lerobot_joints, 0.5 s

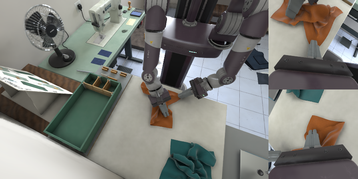R joints -15 34 37 83 -80 -27 -120, 519 34 22, 33 55 -77, 69 -70 -20, 2. L joints 9 -4 85 84 -87 -44 -159, 387 84 20, 33 -65 -69, -89 -45 0, 0. Torso joints 691. Base. Camera 814 15 657, -49 -25 -84, -39 92 -4
{"right_j1.pos": -14.8, "right_j2.pos": 33.9, "right_j3.pos": 37.5, "right_j4.pos": 83.1, "right_j5.pos": -79.9, "right_j6.pos": -26.8, "right_j7.pos": -119.9, "right_grip.pos": 2, "left_j1.pos": 8.9, "left_j2.pos": -4.4, "left_j3.pos": 84.5, "left_j4.pos": 84.5, "left_j5.pos": -87.0, "left_j6.pos": -43.7, "left_j7.pos": -158.9, "left_grip.pos": 0, "t1.pos": 690.9, "forward.pos": 0.0, "left.pos": 0.0, "turn_left.pos": 0.0}

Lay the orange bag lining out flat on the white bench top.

{"right_j1.pos": -15.4, "right_j2.pos": 32.9, "right_j3.pos": 38.4, "right_j4.pos": 83.0, "right_j5.pos": -78.3, "right_j6.pos": -25.4, "right_j7.pos": -121.4, "right_grip.pos": 5, "left_j1.pos": 8.8, "left_j2.pos": -3.9, "left_j3.pos": 84.5, "left_j4.pos": 84.3, "left_j5.pos": -87.2, "left_j6.pos": -43.2, "left_j7.pos": -158.7, "left_grip.pos": 0, "t1.pos": 690.5, "forward.pos": 0.0, "left.pos": 0.0, "turn_left.pos": 0.0}
